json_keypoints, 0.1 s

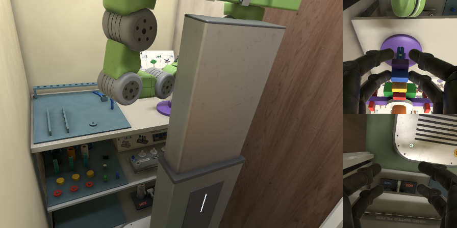R 215 -186 610, -21 0 -98, -17 99 3, 50, tips 18 -33 147, 18 33 147, -18 33 147, -18 -33 147. L 309 -201 1056, 30 -3 -95, 4 100 -2, 18, tips 19 19 145, 18 -15 144, -18 -19 146, -18 19 146. Base. Camera -535 403 1469, 74 -46 -49, -46 -88 13
{"right": {"points": [239.5, -186.0, 727.3, 220.4, -220.6, 608.7, 208.7, -151.7, 611.1], "thumb": [18.1, -32.7, 146.7], "index": [18.4, 33.2, 146.7], "middle": [-18.4, 33.2, 146.6], "ring": [-18.4, -33.0, 146.8]}, "left": {"points": [273.2, -196.9, 1170.3, 309.6, -181.8, 1055.4, 308.2, -220.1, 1056.3], "thumb": [18.5, 18.9, 144.9], "index": [18.4, -15.3, 144.4], "middle": [-18.4, -18.9, 146.3], "ring": [-18.4, 19.3, 146.0]}, "base": [0.0, 0.0, 0.000]}

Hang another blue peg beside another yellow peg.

{"right": {"points": [239.4, -185.8, 727.3, 220.3, -220.7, 608.8, 208.6, -151.6, 611.1], "index": [18.4, 32.9, 146.6], "middle": [-18.4, 33.0, 146.6], "ring": [-18.4, -33.9, 146.5]}, "left": {"points": [273.5, -196.9, 1170.0, 309.5, -190.9, 1055.3, 308.7, -210.9, 1055.7], "thumb": [18.5, -5.1, 132.9], "index": [18.4, 16.7, 125.5], "middle": [-18.4, 18.1, 125.3], "ring": [-18.4, -17.7, 125.0]}, "base": [-0.1, 0.1, 0.000]}
